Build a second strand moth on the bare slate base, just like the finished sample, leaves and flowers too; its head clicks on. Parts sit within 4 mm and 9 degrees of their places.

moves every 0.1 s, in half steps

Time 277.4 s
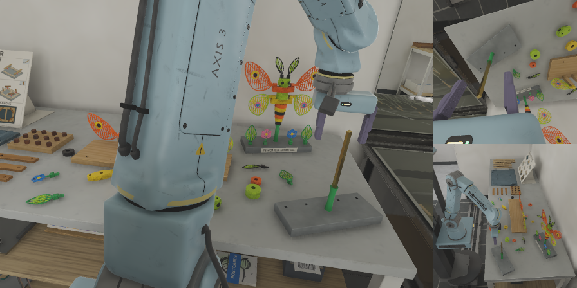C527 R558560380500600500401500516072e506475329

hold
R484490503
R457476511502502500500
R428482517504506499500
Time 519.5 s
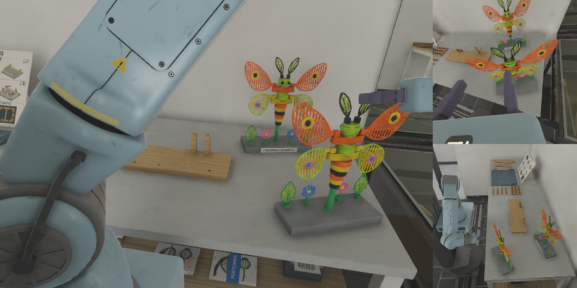C527 R581532363479535591598501522072e525469324

done
